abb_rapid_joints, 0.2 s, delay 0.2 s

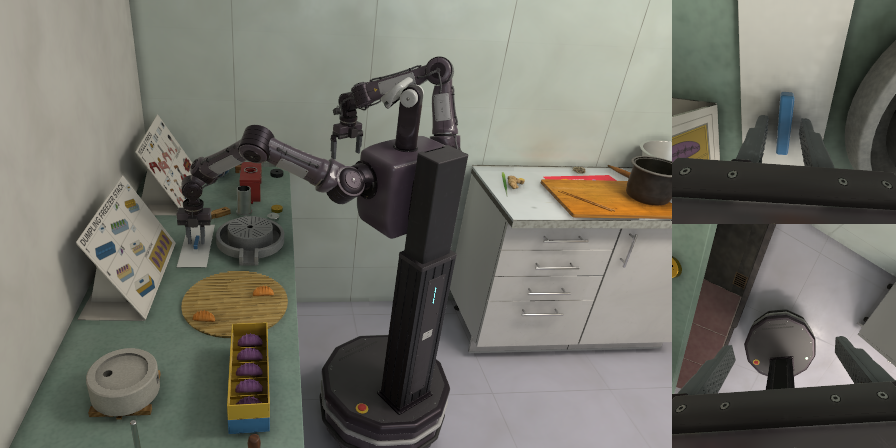R joints 162 7 -143 108 -31 58 -172, 440 -62 243, 0 0 -100, 0 -100 0, 110. L joints -43 131 -4 78 -40 38 -100, 465 570 26, 0 0 -100, -52 -86 0, 34. Torso joints 646. Base. Camera -1107 1190 1055, 68 -54 -50, -59 -80 6
T_ROB_R: MoveAbsJ [162.2,6.9,-142.5,107.8,-31.4,57.7,-172.4], vmax, fine, tool0;
T_ROB_R: g_MoveTo 110.0;
T_ROB_L: MoveAbsJ [-42.9,130.7,-3.6,77.9,-40.5,37.9,-99.6], vmax, fine, tool0;
T_ROB_L: g_MoveTo 33.9;
Set_torso [645.6];
Set_base [0.0,0.0,0.0];

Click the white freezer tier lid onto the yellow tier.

T_ROB_L: MoveAbsJ [-43.5,130.2,-3.4,78.1,-39.8,37.0,-99.4], vmax, fine, tool0;
T_ROB_L: g_MoveTo 27.9;
